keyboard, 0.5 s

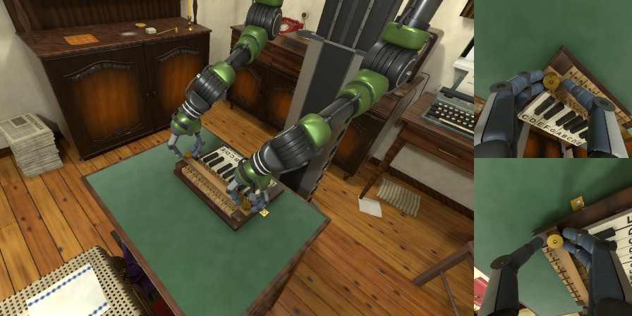R -105 542 619, -1 100 1, 91 1 42, 30, tips 0 -24 146, 12 23 147, -12 23 147. L 87 542 430, -1 100 1, -99 -1 15, 29, tips 0 24 146, 12 -23 147, -12 -22 147. Base. Camera 1397, 7 66 75, 99 -11 0

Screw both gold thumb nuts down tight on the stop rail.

R> d2 f1 s1 q14 x1 L> d1 f2 s2 q14 l1
